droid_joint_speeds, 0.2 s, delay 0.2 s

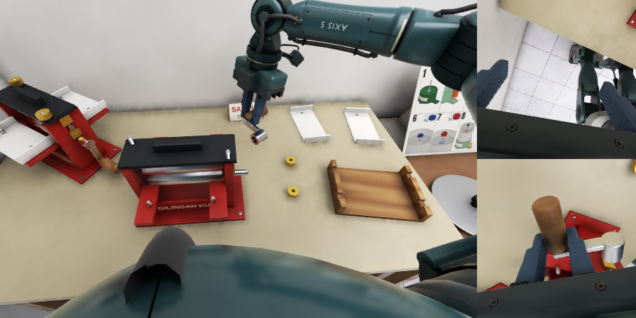R joints 93 37 -93 85 -77 84 -67, 509 -155 153, -8 18 -98, -91 -41 0, 25. L joints 14 119 13 112 127 -103 26, 300 387 377, 0 0 -100, 0 -100 0, 110. Torso joints 378. Base. Head -15 50. Camera 104 -20 501, 62 -16 -76, -25 -97 0

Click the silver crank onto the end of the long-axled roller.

[-0.07, 0.35, -0.27, 0.60, -0.38, -0.43, 1.19, 1.00, -0.01, 0.01, 0.01, -0.01, 0.01, 0.00, 0.00, 0.00, -0.004, 0.000, 0.000, 0.00, 0.00, 0.00]
